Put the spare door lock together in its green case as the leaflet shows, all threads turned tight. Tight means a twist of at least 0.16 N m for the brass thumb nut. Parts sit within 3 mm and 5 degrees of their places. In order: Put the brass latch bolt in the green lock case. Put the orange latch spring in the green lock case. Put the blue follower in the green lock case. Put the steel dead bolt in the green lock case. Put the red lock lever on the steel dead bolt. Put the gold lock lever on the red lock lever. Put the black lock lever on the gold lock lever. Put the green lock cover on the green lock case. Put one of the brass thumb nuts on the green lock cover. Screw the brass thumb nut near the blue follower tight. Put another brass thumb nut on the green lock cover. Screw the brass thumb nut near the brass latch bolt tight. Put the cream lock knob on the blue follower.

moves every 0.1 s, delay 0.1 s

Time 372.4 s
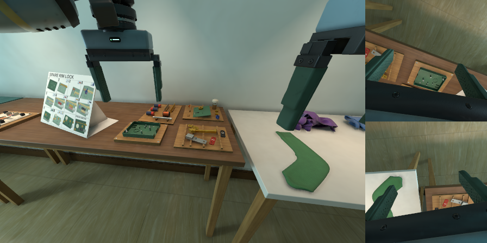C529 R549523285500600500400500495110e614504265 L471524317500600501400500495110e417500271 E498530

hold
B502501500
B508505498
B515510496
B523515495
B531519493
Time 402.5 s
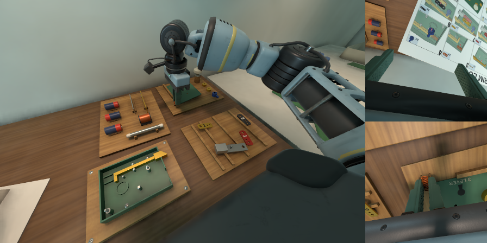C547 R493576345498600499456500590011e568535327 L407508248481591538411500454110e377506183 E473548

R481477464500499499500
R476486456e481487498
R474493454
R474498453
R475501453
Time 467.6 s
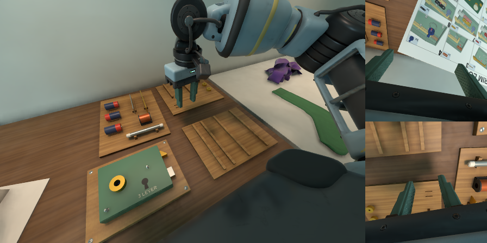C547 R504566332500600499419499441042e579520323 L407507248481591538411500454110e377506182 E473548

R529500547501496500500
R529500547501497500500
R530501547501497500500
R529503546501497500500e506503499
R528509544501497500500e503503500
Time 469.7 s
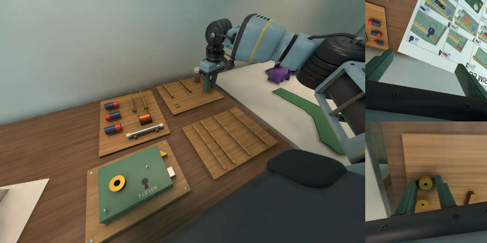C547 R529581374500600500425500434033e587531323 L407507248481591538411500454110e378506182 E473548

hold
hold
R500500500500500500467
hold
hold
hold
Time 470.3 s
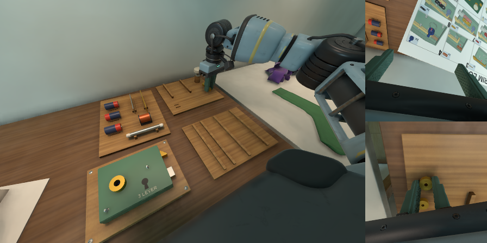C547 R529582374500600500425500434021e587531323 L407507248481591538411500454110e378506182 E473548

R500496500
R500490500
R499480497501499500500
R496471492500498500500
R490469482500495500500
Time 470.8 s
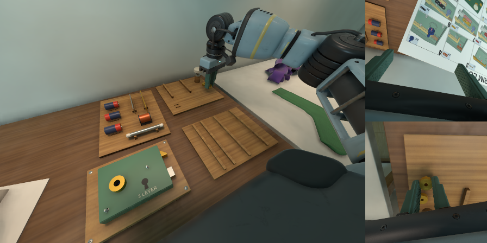C547 R529576373500600501425501433021e587529323 L407507248481591538411500454110e378506182 E473548

R481473468500491500500e501485497
R475482458500489500500
R473491454499488500500
R473497453499488500500
R472499453499488500500
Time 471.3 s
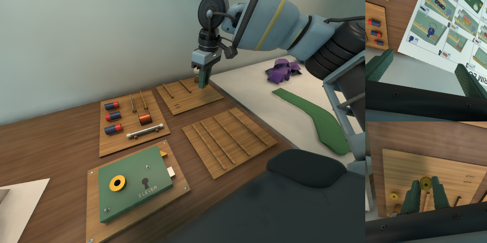C547 R518566354500600501438501421021e587524322 L407508248481591538411500454110e377506182 E473548

R472500452499487500500e488494502
R472501452500487500500
R472500452500487500500
R472500452499488500500
R472500453499488500500e475494503
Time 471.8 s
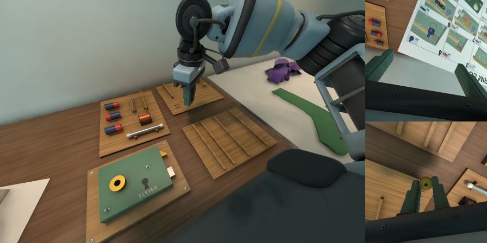C547 R504566328500600501459501409021e581522323 L407508248481591538411500454110e377506182 E473548

R472500453499487500500e471493502
R472500452500487500500e469492501
R472500452500488500500e467492500
R472500453499488500500e463492498
R472500452499487500500e460493496
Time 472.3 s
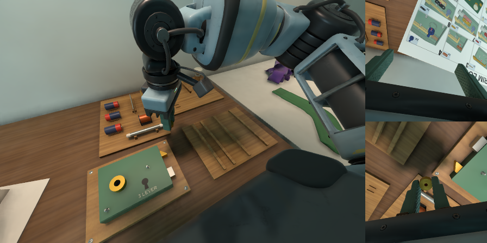C547 R489566302501600501480501402021e565517324 L407507248481591538411500454110e378506182 E473548

R472500452499487500500e458492493
R472500452500487501500
R472500452500488501500
R472501452499488500500
R473502454499488500500
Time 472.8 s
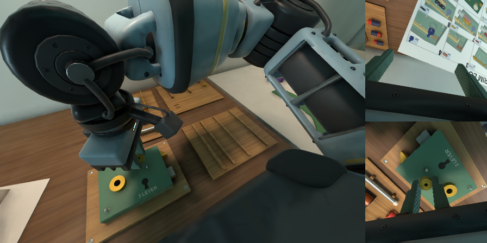C547 R475566276500600500504500400021e541514319 L407508248481591537411500454110e377506182 E473548

R474505456500488500500e458498480
R478508463500490500500e466499482
R485511474499493500500e477501487
R492510486e487505494
R497505495500499501500e495503498
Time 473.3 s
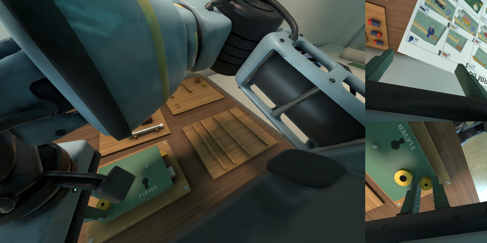C547 R464569257501600499521499402021e521513309 L407507248481591538411500454110e378506182 E473548

hold
hold
hold
R500502501
R500504501
R500505501
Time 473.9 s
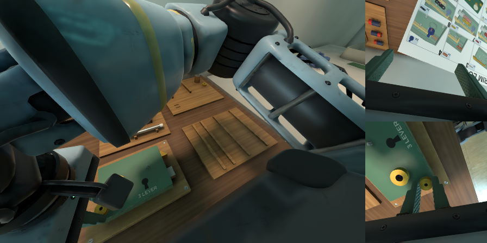C547 R463570256500600499521499402021e520514309 L407507248481591538411500454110e378506182 E473548

R500505500
R500505500
R500504500
hold
R500501501
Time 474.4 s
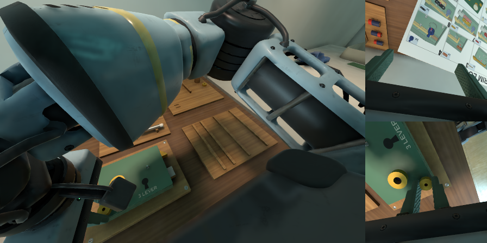C547 R463573256500600499521499402020e520516309 L407507248481591538411500454110e378506182 E473548

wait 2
R500501501501511500500
R500501501501524500500
R500501501500538500500e503488497
R500501501500550500500
R500501501501556500500
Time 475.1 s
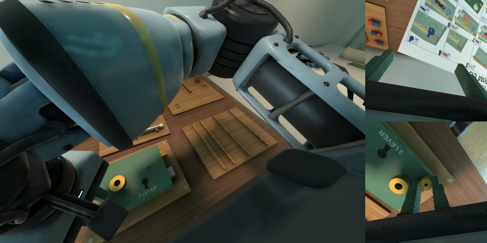C547 R463573256500600499490499401020e520513309 L407507248481591538411500454110e377506182 E473548

R500501501500557500500e503484494
R500502501500556500500
R500502501501556500500
R500502501500557500500e503481491
R500502500500557500500
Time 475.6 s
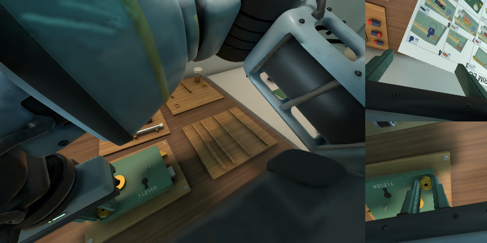C547 R463573257500600499409500458020e522505306 L407507248481591538411500454110e377506182 E473548

R500502500501557500500
R500502500500556500500e502482488
R500502500500556500500
R500502500501557499500e502478483
R500502500500557499500
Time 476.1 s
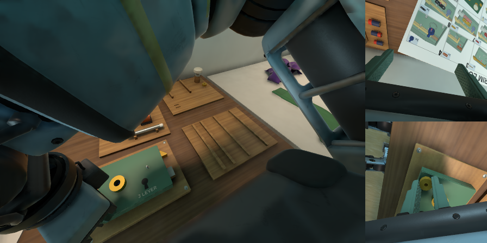C547 R464573257500600499418501557020e524495300 L407507248481591538411500454110e377506182 E473548

R500502500500556500500
R500502500501554500500e500487487
R500502500500553500500
R500502500500553500500e499493492
R500502499501555500500e498497496
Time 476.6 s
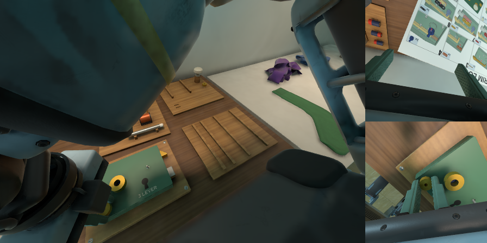C547 R464573257500600498506502600020e525486292 L407507248481591538411500454110e378506182 E473548

R500502500500556500500e499500499
R500502500500556500500e498501499
R500502500500557499500e498501499
R500502500500557500500e498501499
R500502500500556500500e498501499
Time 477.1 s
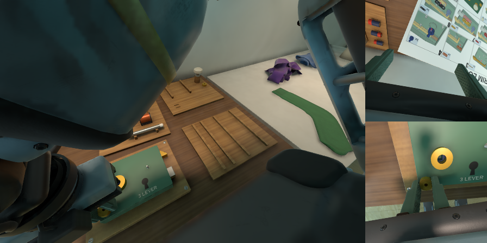C547 R464573257499600499588501547020e525485292 L407507248481591538411500454110e377506182 E473548

R500502500500555500500e498501500
R500502500500547500500e498504503
R500502500500535499500e498508507
R500502500500520500500
hold
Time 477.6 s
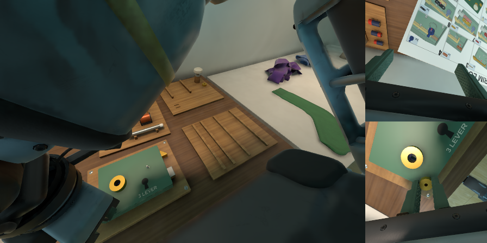C547 R463573256500600500592500461020e524486293 L407507248481591538411500454110e377506182 E473548

hold
hold
R500500500500500500500
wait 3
R500500500500499500510
R500501500500496500500
R500502500500492500500e498511510
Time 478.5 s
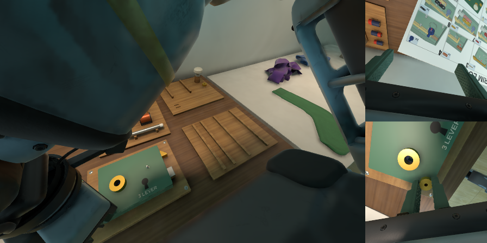C547 R464573256500600500589500455021e524486293 L407507248481591538411500454110e378506182 E473548

R500501500500482499500e496524521
R500501500500471499500e495537529
R500500501500458500500e493550532
R500500501500447500500
R500500501501442500500
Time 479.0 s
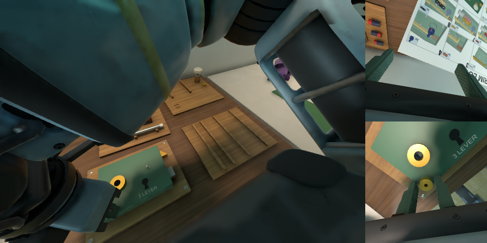C547 R464573256500600500600500497030e522502304 L407507248481591538411500454110e378506182 E473548

R500500500501441500500
R500501500500441500500
R500501500500441500500
R500500500500440500500
R500500500501441500500
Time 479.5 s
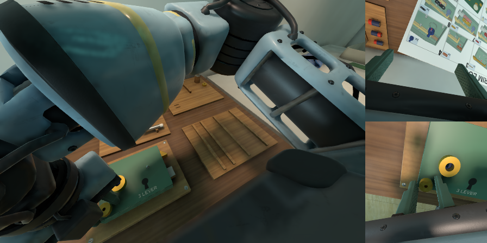C547 R463574257499600500550500587030e520513309 L407507248481591538411500454110e378506182 E473548

R500500500501443500500
R500500500500444499500e499505501
R500500500500444499500
R500500500501442500500
R500500500500441500500
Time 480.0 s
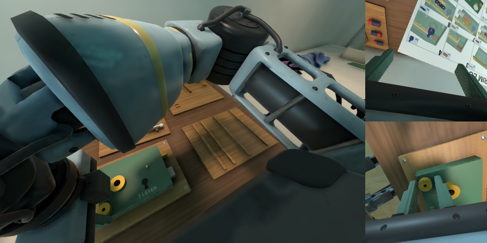C547 R464573257499600500449500586030e519519310 L407507248481591538411500454110e378506182 E473548

R500500500500441500500e498512502
R500501500500440500500
R500500499501440500500
R500500500501441499500
R500500500501441499500e497509500
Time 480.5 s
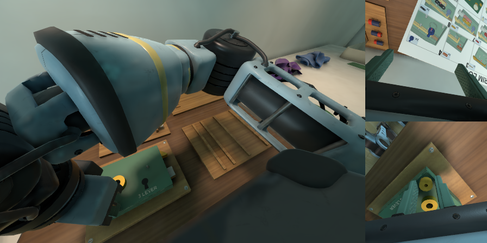C547 R464573256499600500400499494030e518526311 L407507248481591538411500454110e378506182 E473548

R500500500500440499500
R501500500500440500500e499506500
R500500500500441500500
R500501500500441500500
R500501500501440499500
